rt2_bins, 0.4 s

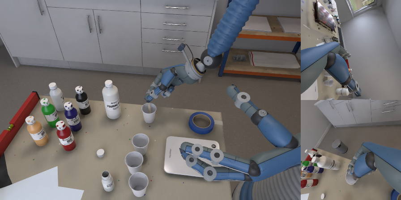R 841 -150 109, 62 53 -58, 29 -84 -47, 0, tips 27 64 198, 30 87 200, 11 69 109, -18 65 96. L 645 213 405, 83 -55 10, -55 -77 32, 154, tips 26 17 196, 37 -167 199, 7 -168 200, -22 -169 194. Camera 748 563 808, 9 -70 -71, -99 -13 0

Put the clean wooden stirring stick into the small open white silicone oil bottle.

0 129 128 138 127 128 129 255 128 128 128 128 128 128 128 129 124 128 129 125 128 128 128 128 128 128 0 128 128 128 128 128 128 128 128 128 128 128 128
